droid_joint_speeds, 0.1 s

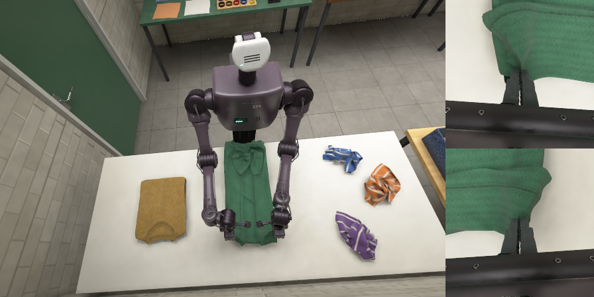R joints 34 -3 -2 68 -75 -91 -12, 593 -121 874, 19 0 -98, 98 0 19, 2. L joints 24 -4 -16 79 3 -93 -77, 593 103 871, 18 0 -98, -98 1 -18, 2. Torso joints 779. Base. Camera 692 -66 2014, -45 -6 -89, 3 100 -9

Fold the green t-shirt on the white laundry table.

[-0.63, -0.28, 0.26, 1.15, 0.17, -0.36, -0.49, 0.98, -0.42, 0.24, -0.18, 0.88, 0.06, -0.08, 0.11, 0.99, -0.004, 0.000, 0.000, 0.00]
